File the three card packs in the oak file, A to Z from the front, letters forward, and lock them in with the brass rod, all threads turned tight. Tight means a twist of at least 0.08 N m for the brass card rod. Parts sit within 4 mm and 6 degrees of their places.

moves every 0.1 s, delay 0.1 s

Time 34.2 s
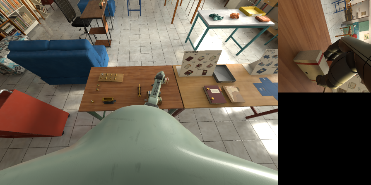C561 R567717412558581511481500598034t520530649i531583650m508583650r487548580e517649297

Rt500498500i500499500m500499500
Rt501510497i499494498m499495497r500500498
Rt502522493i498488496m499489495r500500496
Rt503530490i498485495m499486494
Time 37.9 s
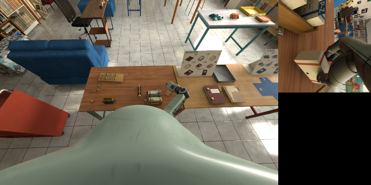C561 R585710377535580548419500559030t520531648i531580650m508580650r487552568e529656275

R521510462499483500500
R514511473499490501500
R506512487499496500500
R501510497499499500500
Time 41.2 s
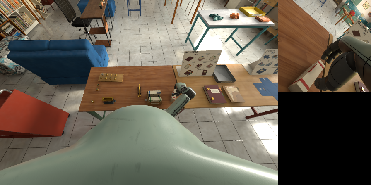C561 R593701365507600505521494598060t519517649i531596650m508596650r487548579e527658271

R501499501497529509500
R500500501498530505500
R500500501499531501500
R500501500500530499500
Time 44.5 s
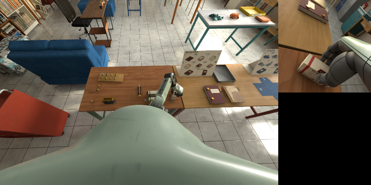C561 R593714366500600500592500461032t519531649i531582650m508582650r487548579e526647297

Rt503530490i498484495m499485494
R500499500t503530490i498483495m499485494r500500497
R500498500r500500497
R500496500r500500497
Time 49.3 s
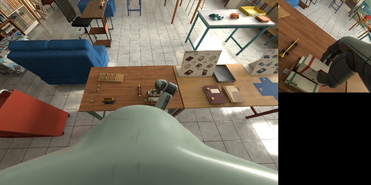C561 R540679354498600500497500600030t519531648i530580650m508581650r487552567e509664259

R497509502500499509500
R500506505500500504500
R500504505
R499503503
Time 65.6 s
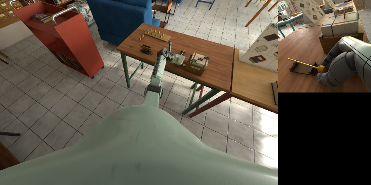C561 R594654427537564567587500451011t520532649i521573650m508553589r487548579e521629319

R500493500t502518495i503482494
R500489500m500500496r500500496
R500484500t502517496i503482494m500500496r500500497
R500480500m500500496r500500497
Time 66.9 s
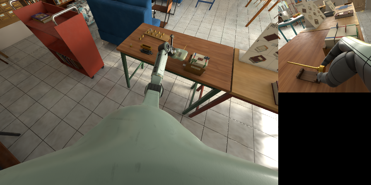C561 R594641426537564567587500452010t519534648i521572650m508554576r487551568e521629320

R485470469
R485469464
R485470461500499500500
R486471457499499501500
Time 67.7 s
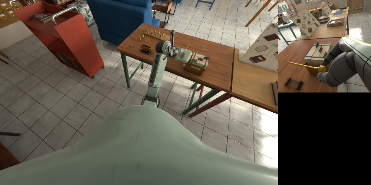C561 R582617390536565567588500453010t519534648i521572650m508554576r486551567e516645303

R498500442
R502508442498500501500t503518495i503483494
R505517444498499501500
R508526447498499501500
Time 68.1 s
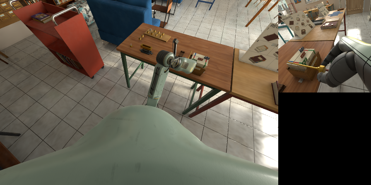C561 R581619365534567566589500455010t519534648i521572650m508554576r486551567e516654288

R512533452498499501500
R516539459
R518543469498500500500
R518544483498499500500
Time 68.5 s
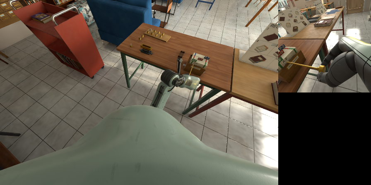C561 R586632347532568566590501456010t520534648i521572650m508554576r486551567e513661270

R516537497
R512519507
R507504510
R503499507
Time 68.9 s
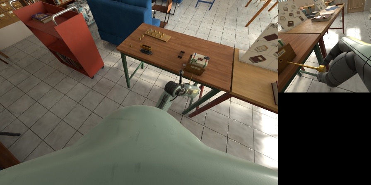C561 R593647345531569565590500457010t520534648i521572650m508554576r486551567e511663261

hold
hold
R504499506
R507499512
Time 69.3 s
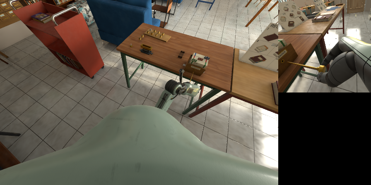C561 R594647346531570565590500457010t520534648i521572650m508554576r486551567e511663262

R507499512
R505500509
R504499508
R504500507
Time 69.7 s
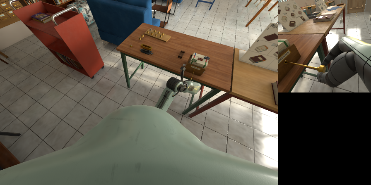C561 R597646351531570565590500457010t520534648i521572650m508554576r486551567e514662267

R502500504
Rt504517495
R500499500
hold
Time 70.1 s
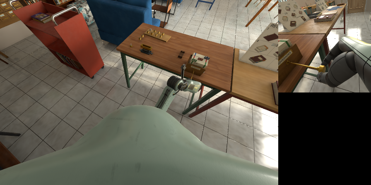C561 R598647352531570565590500457010t520534648i521572650m508554576r486551567e514662267

hold
hold
R500500503500501501500
R501500506
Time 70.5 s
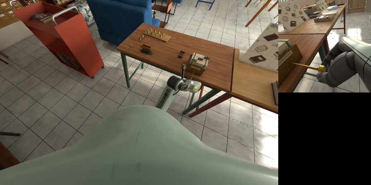C561 R598646353531570565590500457010t520534648i521572650m508554576r486551567e515661268

R503500509499501498500
R505500512498501496500
R507500516496500492500
R508499519493500487500
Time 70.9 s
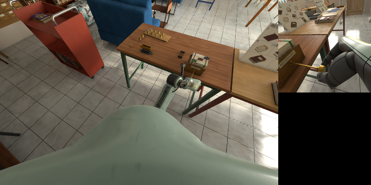C561 R600647358536570562590493456010t521534648i521572650m508554576r486551567e516660272

R508499521491500483500
R508500523489500479500
R508500523487500476500
R508500523487500474500
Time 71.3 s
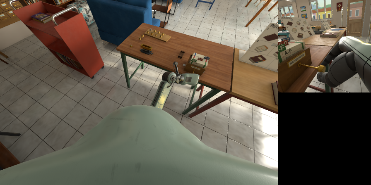C561 R605646368557566550582459460010t521534648i521572650m508554576r486551567e514659276

R507501522487500474500
R506502520487500475500
R505502517488499476500
R504502515489499478500
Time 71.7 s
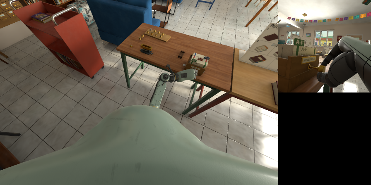C561 R608646375577551539563428470010t521534648i522572650m508554576r486551567e514658279

R504502512490499481500
R503501509492499485500
R502501506495500490500
R502500504498500495500
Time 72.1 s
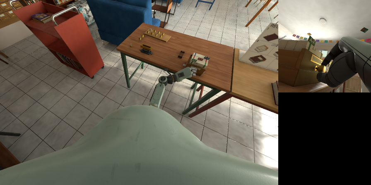C561 R610646380588533533540410483010t521534648i521572650m508554576r486551567e516657283

R502499503502500503500
R502498501507500512500
R503497500511500519500
R503497500513500523500
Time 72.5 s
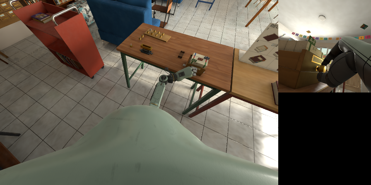C561 R611646381583543536553419476010t520534648i521572650m508554576r486551567e516656284

R504497499514500525500
R504498499514500526500
R504498499514500527500
R505499499515500528500
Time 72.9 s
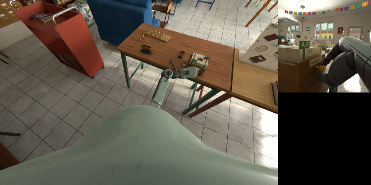C561 R612646380562562548578451462010t520534648i521572650m508554576r486551567e519654286

R505499499516500530500
R505500499516499531500
R505501499517499531500
R504502499517500531500
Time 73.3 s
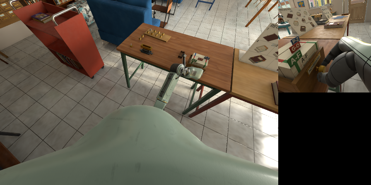C561 R612647380536570562589494456010t520534648i522571650m508554576r486551567e524652289

R504502499517500532500
R504503499517499532500
R504503500517499532500
R503504500517499532500
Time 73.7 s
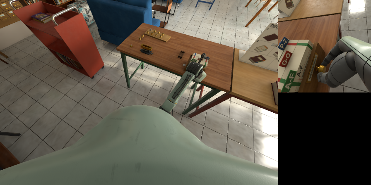C561 R613647380501558582577552462010t520534648i522571650m508554576r486551567e538647289

R503505500517499531500
R502505500517499531500
R501505501517499532500
R501506501517499532500
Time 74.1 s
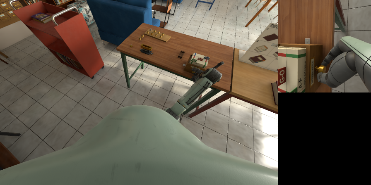C561 R613648380480530593543588481010t520533648i522571650m508554576r486551567e548645284

R501504501513499524500
R500502501506500511500
R500500501502500503500
hold
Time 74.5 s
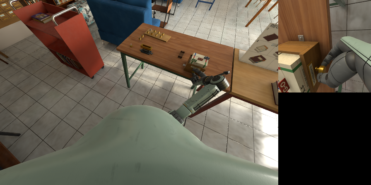C561 R613648380475514596523597491011t519533648i522571650m508554576r486551567e551644281

Rt505518496i502486495
R499498502499500500500t502509498i501493498
R499496504496500499500t500500499i501500500
R498495504495500496500t500499500i500501500
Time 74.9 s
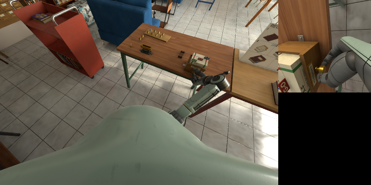C561 R613648380475517595523597489011t519533648i521572650m508554576r486551567e551643282

R498496504496501493500
R497496503493501486500t501498500i500499499
R496494502488501476500t500498500i500500499
R495494502486502470500t500495500i499504499m500500501r500499501
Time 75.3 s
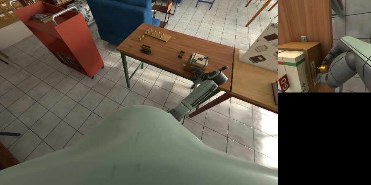C561 R612648381483533593543587477015t520530648i521575650m508554576r486551567e547644285

R495495502486502469500t500497501i499508500m500498505r500498506
R495496501486502469500t500499501i499508500m500496507
R495497502486502468500t500502500i499505500m500499505r501499507
R495498503486502468500t500503500i499500500m500500503r501499506
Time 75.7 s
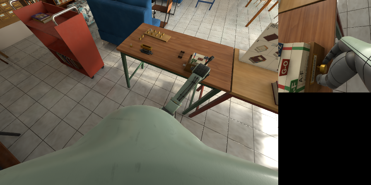C561 R612647381503553585573557462020t519528649i520583650m508551582r486549573e539647287

R495498502487501469500i500499500m500500503r500499505
R495499502487501469500i500498500m500500503r500500503
R495500502487501468500i500499500m500500503r500500502
R495501502487500469500m500500503
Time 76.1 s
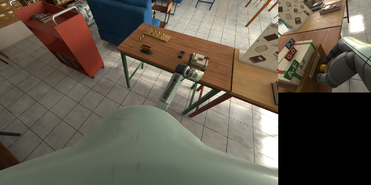C561 R612647381536561571588502453017t520530649i520582650m508551585r487549579e524653286

R495501502488500470500
R495502502488500471500m500501502
R496502502488499472500m500501502
R497503501488499474500
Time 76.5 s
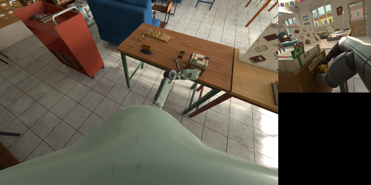C561 R611647381558554561581461457017t519530649i520582650m508552588r487548580e518656283

R497503501488500475500
R497503501488500476500
R497502502488499477500
R498503501488499478500
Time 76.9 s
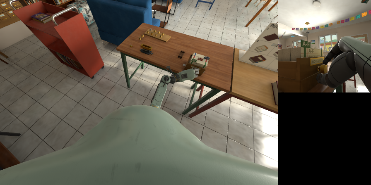C561 R611647381577537552557424470018t519530649i520582650m508552589r487548580e516658279

R499504500489500478500
R499504500489500478500
R499503501489500478500
R499502501490499481500
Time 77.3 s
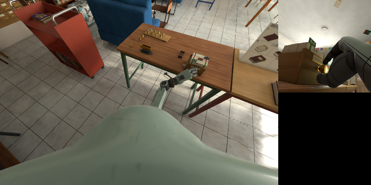C561 R611647381587518546528405485018t519530649i520582650m508552589r487548580e517658279

R500501500494499489500
hold
R500500500
hold
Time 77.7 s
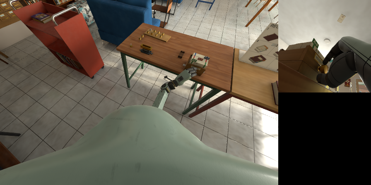C561 R611647382588512546519402490017t519531649i520582650m508552589r487548580e518658279

Rt500502500i500498500
R500500499501501501500t500505500i500496500
R500500498501501502500i501496500
R500499499502500502500t500505500i501496500
R500499500502500503500t500504500i501496500
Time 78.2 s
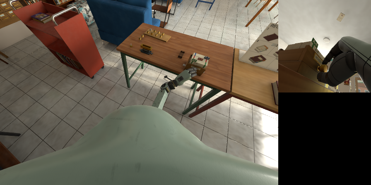C561 R611647381588513546521403488011t520535649i521578650m508552589r487548580e517658279

R500499500503500505500t500499500i500496500
R500499500504500508500t500502499i499498499
R501498499508501514500t501510497i501492497m500500498r500500498
R501498499511501520500t502518495i502486496m500500496r500500496
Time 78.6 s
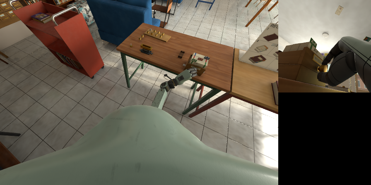C561 R611647381586519547530406483010t519536649i521577650m508552589r487548580e517658279

R501498499511500522500t502520494i503483495
R501498499511500522500m500500496r500500496
R501498499512500522500m500500496r500500497
R502498499512500523500m500500496r500500497
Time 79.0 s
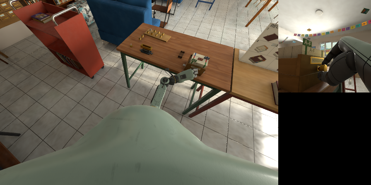C561 R611647381575540553562429466007t519538648i521576650m509552583r487548574e516658280

R502498499513500524500m500500496r500501497
R502498498513500524500
R503499498513500525500m500500496r500501497
R503499498514500527500
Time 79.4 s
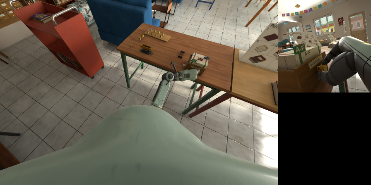C561 R611647381557553563582464455007t520538648i521575650m509552579r487550571e518657282

R503500498515500529500m500501498r500501497
R503500498515499530500
R503500498515499530500
R503501498516500530500m500501499r500501499
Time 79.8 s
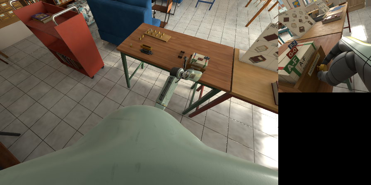C561 R612647381532556576587514453007t520538648i521575650m509553577r487551568e525654285

R503502498517500531500
R503502498517499532500
R503503499517499532500
R502503499517499532500
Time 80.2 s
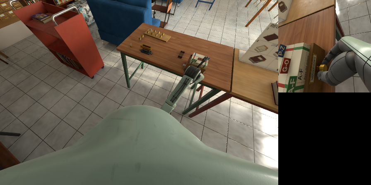C561 R612647381508543590568564464008t520538648i522575650m509554576r487551567e535651285

R502504499517499532500
R502504499517499532500
R501505499517499532500
R500505500517499532500
